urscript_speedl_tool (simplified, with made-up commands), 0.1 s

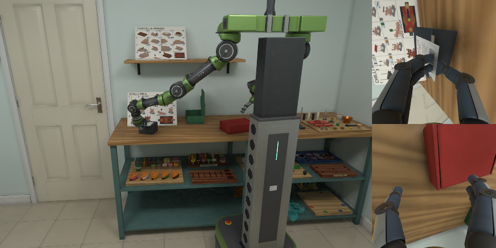R 521 546 2037, -34 93 -14, -87 -37 -32, 126, tips 0 -73 146, 12 72 147, -12 72 147. L -319 581 1837, 20 54 82, -13 84 -53, 0, tips 0 9 145, 12 -8 147, -12 -8 147. Base. Camera 1542, 0 30 95, 100 1 0

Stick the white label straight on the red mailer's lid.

right: speedl(in_tool([0.001, -0.003, -0.001, 0.00, 0.00, 0.00]), a=5)
right: rq_move(0)
right: set_thumb([0.000, 0.000, 0.000])
right: set_index([0.000, 0.000, 0.000])
right: set_middle([0.000, 0.000, 0.000])
left: speedl(in_tool([0.005, -0.004, -0.001, 0.00, 0.00, 0.00]), a=5)
left: rq_move(254)
left: set_thumb([0.000, -0.033, -0.031])
left: set_index([0.000, 0.031, -0.028])
left: set_middle([0.000, 0.024, -0.033])
set_base([0.000, 0.000, 0.00])
